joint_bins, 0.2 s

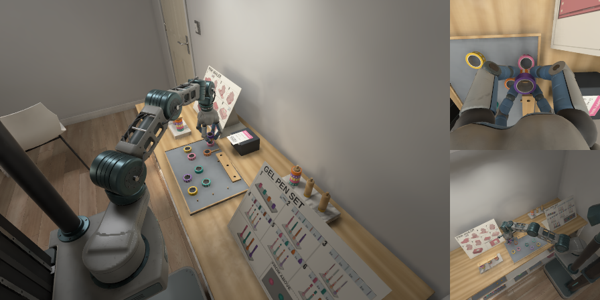R joints -66 26 62 47 -1 70 88, 538 491 78, 0 1 -100, 67 -74 -1, 36, tips 0 -27 157, 27 0 157, 0 28 157, -28 0 157. Torso joints 581. Base. Camera 217 -404 757, 31 71 -64, 89 -44 -5

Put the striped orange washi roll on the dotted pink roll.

132 121 134 120 128 131 126 33 128 128 128 128 128 128 128 128 128 128 128 128 128 128 128 128
